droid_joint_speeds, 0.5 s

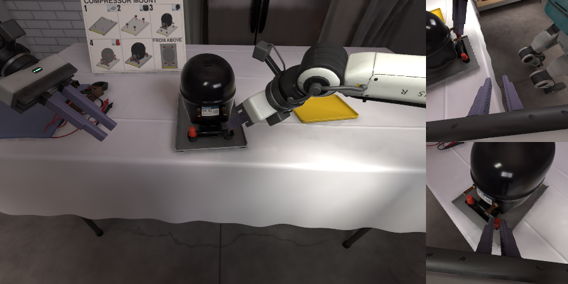R joints 101 35 -101 101 -101 48 30, 576 -27 837, 47 44 -77, 68 -73 0, 14. L joints 79 59 -64 77 -56 96 -75, 481 262 880, -11 -68 -72, -99 16 0, 25. Torso joints 195. Base. Head 3 44. Camera 152 5 1168, 72 4 -69, 6 -100 0

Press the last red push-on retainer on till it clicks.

[-0.07, -0.05, -0.02, -0.06, -0.07, -0.05, 0.02, 1.00, 0.00, 0.00, 0.00, 0.00, 0.00, 0.00, 0.00, 0.80, 0.000, 0.000, 0.000, 0.000, 0.00, 0.00]
